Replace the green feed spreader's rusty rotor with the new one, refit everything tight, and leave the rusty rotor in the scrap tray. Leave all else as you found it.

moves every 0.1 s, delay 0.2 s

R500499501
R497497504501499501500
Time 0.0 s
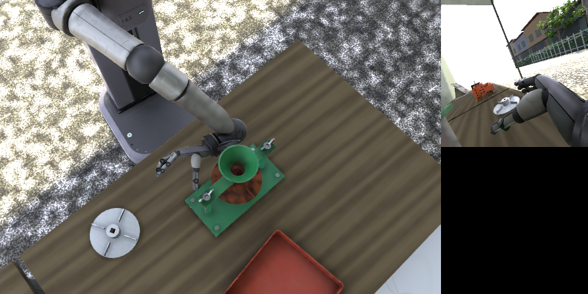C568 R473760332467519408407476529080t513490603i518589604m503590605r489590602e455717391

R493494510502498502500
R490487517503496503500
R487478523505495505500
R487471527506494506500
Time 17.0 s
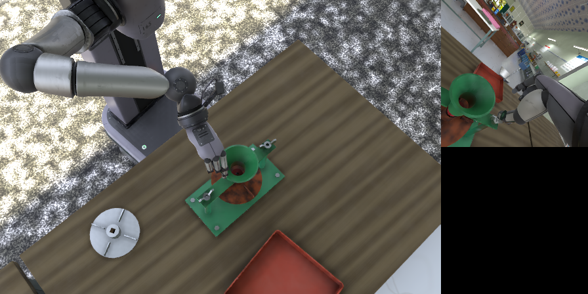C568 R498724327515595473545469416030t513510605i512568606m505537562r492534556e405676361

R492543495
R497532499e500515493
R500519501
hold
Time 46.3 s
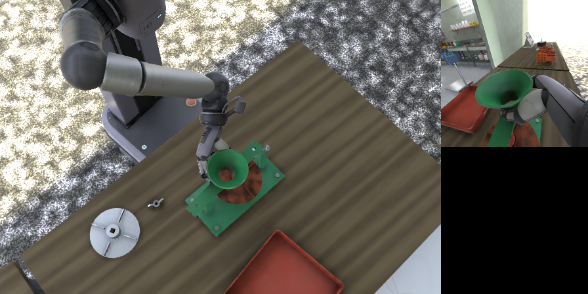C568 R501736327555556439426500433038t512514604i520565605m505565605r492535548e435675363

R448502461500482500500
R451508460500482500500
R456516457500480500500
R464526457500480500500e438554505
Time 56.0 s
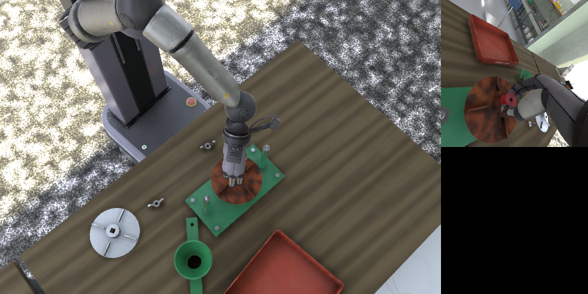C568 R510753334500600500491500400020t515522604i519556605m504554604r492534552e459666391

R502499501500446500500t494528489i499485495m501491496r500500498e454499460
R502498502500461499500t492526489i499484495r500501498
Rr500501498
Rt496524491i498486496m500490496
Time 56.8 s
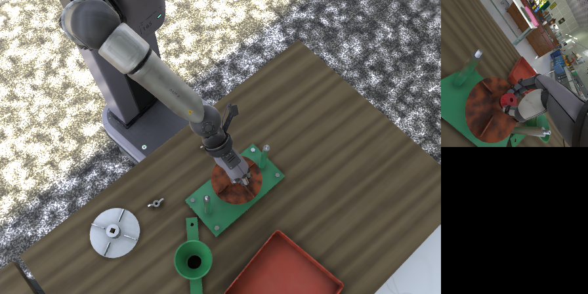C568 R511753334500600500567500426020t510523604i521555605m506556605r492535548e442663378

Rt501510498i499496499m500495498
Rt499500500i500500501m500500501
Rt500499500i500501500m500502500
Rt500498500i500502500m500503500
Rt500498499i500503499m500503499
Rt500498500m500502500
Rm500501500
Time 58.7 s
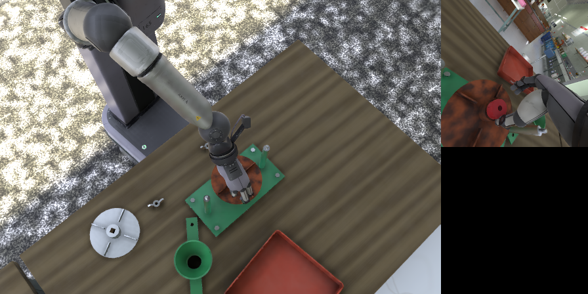C568 R511753326500600500549500413057t511501604i520571605m505572605r492534555e447666377

R517499503t505508501
R516499510
R511500516t507501501
R504500518t507497501
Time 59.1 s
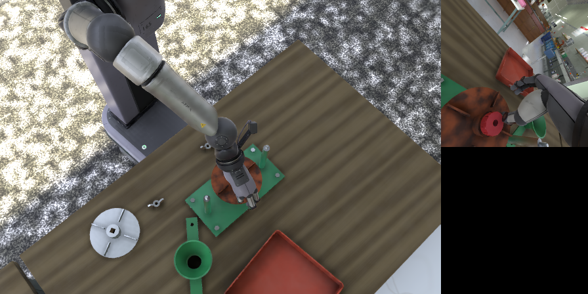C568 R516753323500600500549500413046t509513604i520571605m505572605r492534555e448669375

R496499518t506493500e501491511
R489500515t503490500e497490509
R484500509t499488500e494490507
R482500502t495488500e492493503
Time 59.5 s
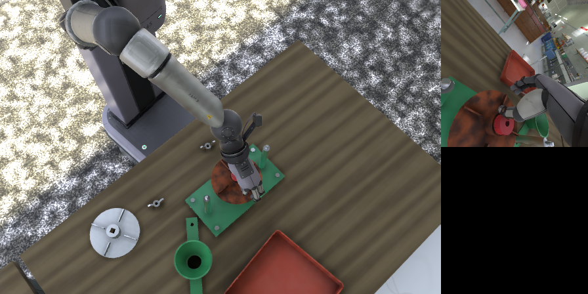C568 R518753328500600500549500413042t519517604i520571605m505572605r492534555e450668378

R483499495t493490500e491496498
R487499489t492493500e491500493
R492499485t491498500e493504489
R500500484t490503500e496508488
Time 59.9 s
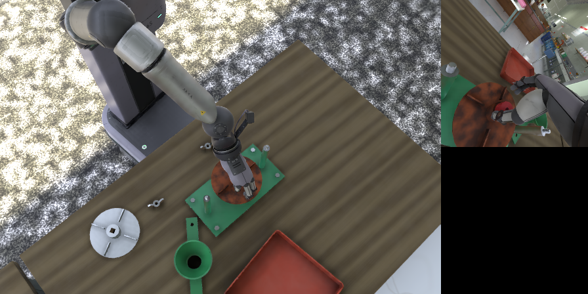C568 R513753329500600500549500413055t521503604i520571605m505572605r492534555e448665379

R508499486t491507500e500511488
R513499490t494510500e504511491
R516499497t499510500e507509495
R516499505t503510500e509505500
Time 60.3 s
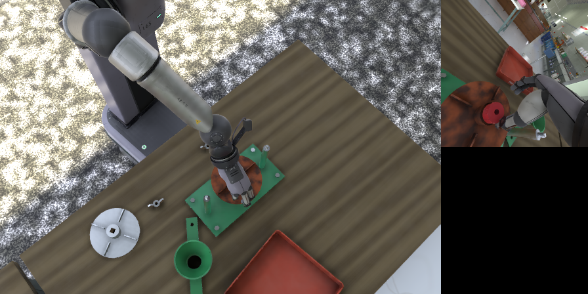C568 R512753324500600500549500413059t508499604i520571605m505572605r492534555e446667376

R514499512t506509501e509501505
R510499517t509505501e508497509
R504500520t511499501e505493512
R496500519t512493502e502490512
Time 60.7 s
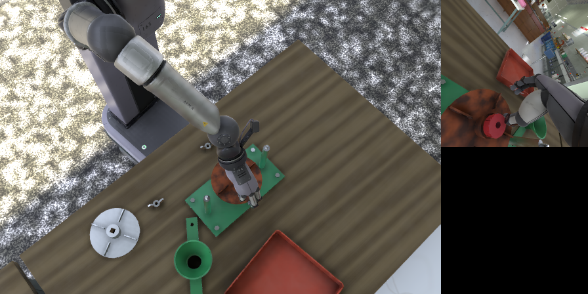C568 R517753324500600500549500413044t504514603i520571605m505572605r492534555e448669375

R488501515t510487502e498489511
R482501508t504484501e495491507
R481501500t498484500e492494502
R484500493t495487500
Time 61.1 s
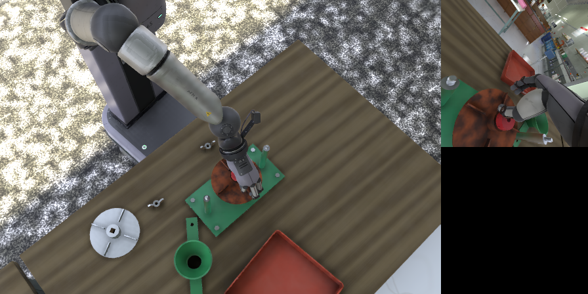C568 R516753329500600500549500413043t520516604i520571605m505572605r492534555e449666378

R489500487t492491500
R495499484t491497500
R502499484t492503500
R509499487t491507500
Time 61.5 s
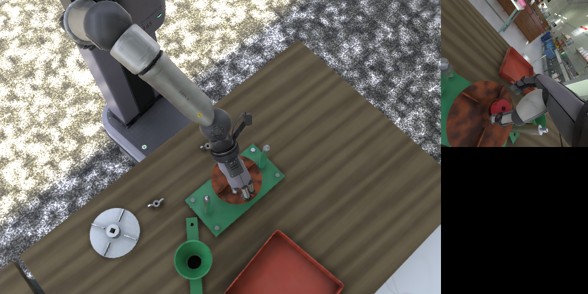C568 R512753327500600500549500413061t520497604i520571605m505572605r492534555e447665378

R515499492t494510500
R517500499t499511500
R516499506t504510500
R512499510t508508501
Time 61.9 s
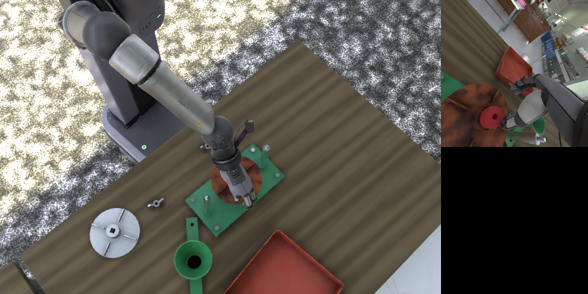C568 R514753323500600500549500413057t505501603i520571605m505572605r492534555e447668375

R507499510t511504501
Rt512498502
Rt511494501
Rt509491501
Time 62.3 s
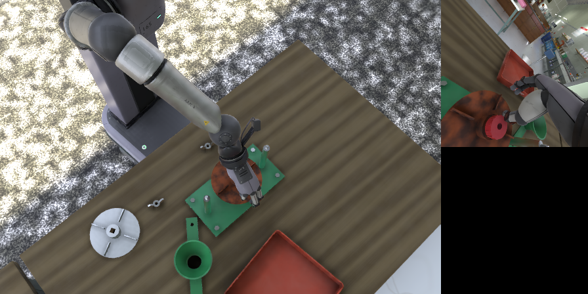C568 R517752324500600500549500413042t508516603i520571605m505572605r492534555e449669375

Rt506489501
Rt503488501
Rt500488500
Rt497488499
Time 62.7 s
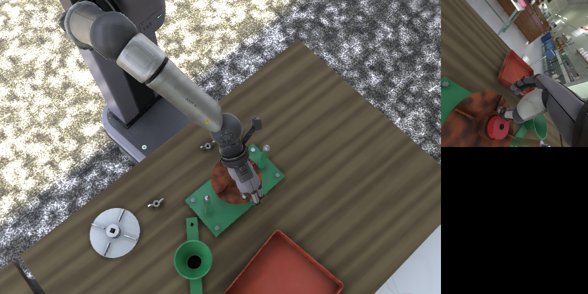C568 R517752325500600500549500413045t518513605i520571605m505572605r492534555e449669376

Rt495489499
Rt493488499
Rt492488499
Rt491488499
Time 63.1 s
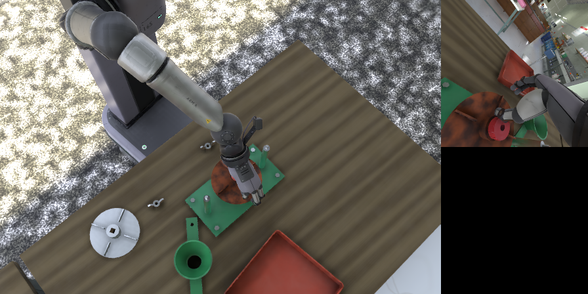C568 R518752325500600500549500413049t520510604i520571605m505572605r492534555e449669376

Rt489489499
Rt488489499
Rt487489498
R495500503t486489498
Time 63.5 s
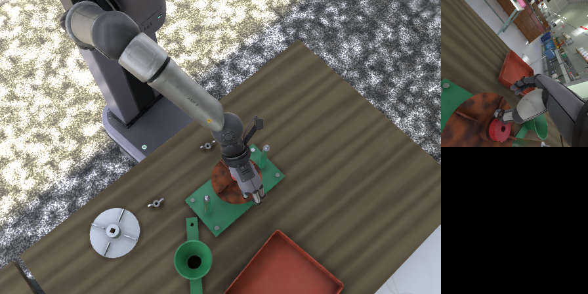C568 R518752325500600500548500412051t519508605i520571605m505572605r492534555e449669376

R495500508t486490498
R494500512t485489497
R491499513t485488497
R487499511t485488497
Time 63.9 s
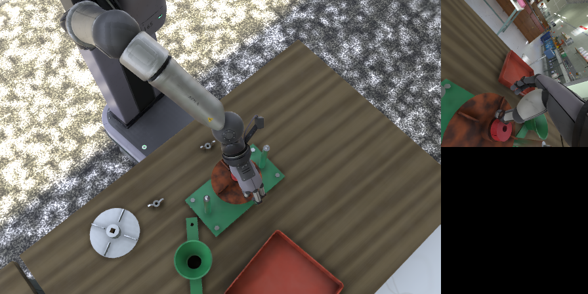C568 R519752326501600500548500412050t517508605i520571605m505572605r492534555e450668377

R488499505t486491497
Rt486497497
Rt492503498
Rt496507499
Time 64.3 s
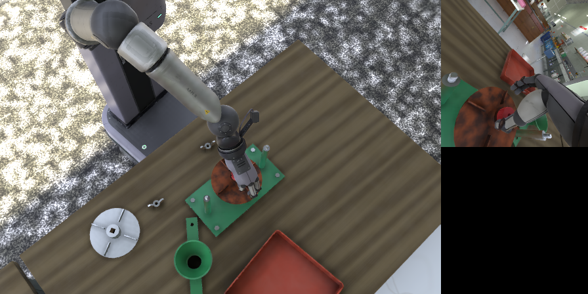C568 R516752329500600500548500412062t507496603i520571605m505572605r492534555e449666380

Rt499509500
Rt502510500
Rt503509500
Rt504505501i500498500m500499500
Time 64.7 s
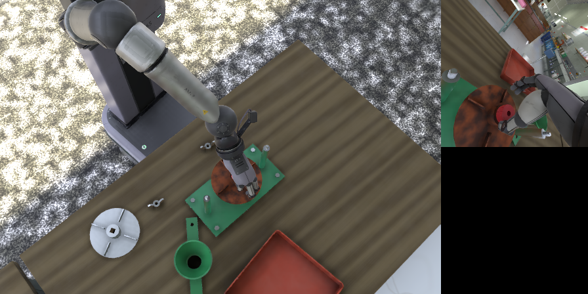C568 R515753330500600500549500413059t504499602i520571605m505572605r492534555e449666379

R499499501t506502502i500494500m500495500
R495499506t506502501
R490499511t505502501i500495500m500495500e495490508
R487499515i500496500m500495500e495489511
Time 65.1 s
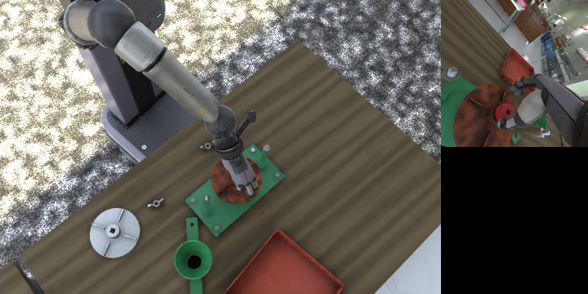C568 R514752330500600500549500413056t508500603i520567605m505569605r492534555e449665380

R488498513500514500500t501504501i500500501m500499500e507491519
R493499508500535500500t501510500i500498500m500498499r500500499e524499526
R498499504500554501500t501505500m500498500r500500501e536509525
R501500502500563501500t500510500i500498500r500500501e539519518
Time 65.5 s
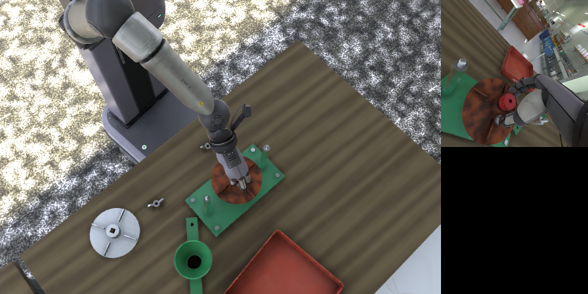C568 R510752333500600500542500409048t512503604i520564605m505565605r492534555e448662384

R501500502499566500500t500506500i500497500m500497500r500500501
R500500502499566500500t501513499i499493499m500494499r500500498
R499499503500566500500t500501500i500501500m500500501r500500499e533541493
R500499503500566500500t500507499i500499500m500498500
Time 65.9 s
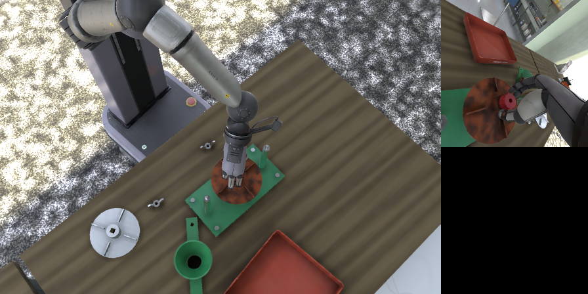C568 R510752333500600500470500405035t513513604i520561605m505561605r492534556e461667391

R499500502500565500500t500499501i500504501m500503501r500500501
R500499502500562501500t500499500m500502500
R499499502500552501500i500502500
R499499502500533501500
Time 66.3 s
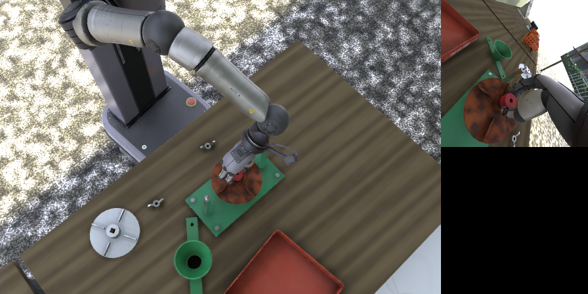C568 R510752334501600500411500454030t513518604i520561605m505561605r492534555e471682387

hold
hold
Rt500505500i500494500m500495500
Rt500509500i500490500
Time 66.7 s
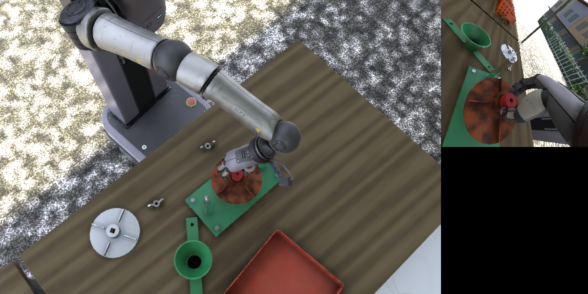C568 R510753334499600500401499490033t513516604i520562605m505562605r492534555e474698381

Rt500505500i500495500m500495500
Rt500498500i500495500m500495500
Rt500501500i500498500m500499500
Rt501510498i500495499m500497499r500500499
